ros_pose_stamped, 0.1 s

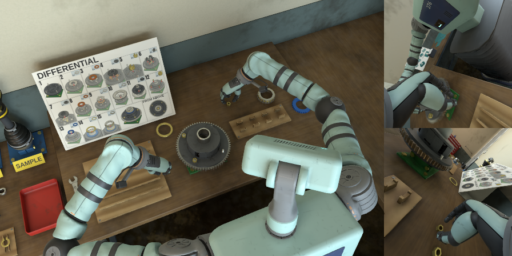R 635 -152 26, 0 0 -100, 16 99 0, 14, tips 12 21 104, 13 57 106, 5 37 62. L 398 192 140, 16 -6 -99, 35 94 0, 0, tips 13 -31 105, 13 -48 105, 6 -36 62. Base. Camera -86 269 1180, 49 -18 -85, -37 -93 -1
right_pose: {position: {x: 0.6354, y: -0.1524, z: 0.0257}, orientation: {x: -0.083, y: -0.997, z: 0.001, w: 0.001}}
right_gripper: {position: 0.0136}
right_thumb: {thumb_x: 0.0123, thumb_y: 0.0208, thumb_z: 0.1041}
right_index: {index_x: 0.0129, index_y: 0.0572, index_z: 0.1056}
right_middle: {middle_x: 0.0051, middle_y: 0.0368, middle_z: 0.0622}
left_pose: {position: {x: 0.3976, y: 0.1924, z: 0.1405}, orientation: {x: 0.177, y: 0.980, z: -0.017, w: 0.084}}
left_gripper: {position: 0.0000}
left_thumb: {thumb_x: 0.0127, thumb_y: -0.0306, thumb_z: 0.1047}
left_index: {index_x: 0.0133, index_y: -0.0481, index_z: 0.1054}
left_middle: {middle_x: 0.0055, middle_y: -0.0362, middle_z: 0.0620}
base: {forward: 0.0000, left: 0.0000, turn_left: 0.000}

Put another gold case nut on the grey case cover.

right_pose: {position: {x: 0.6355, y: -0.1516, z: 0.0150}, orientation: {x: -0.080, y: -0.997, z: 0.001, w: 0.001}}
right_gripper: {position: 0.0139}
right_thumb: {thumb_x: 0.0121, thumb_y: 0.0207, thumb_z: 0.1047}
right_index: {index_x: 0.0124, index_y: 0.0578, index_z: 0.1058}
right_middle: {middle_x: 0.0052, middle_y: 0.0368, middle_z: 0.0626}
left_pose: {position: {x: 0.3978, y: 0.1923, z: 0.1405}, orientation: {x: 0.177, y: 0.980, z: -0.017, w: 0.084}}
left_thumb: {thumb_x: 0.0125, thumb_y: -0.0301, thumb_z: 0.1047}
left_index: {index_x: 0.0134, index_y: -0.0479, index_z: 0.1051}
left_middle: {middle_x: 0.0055, middle_y: -0.0363, middle_z: 0.0622}
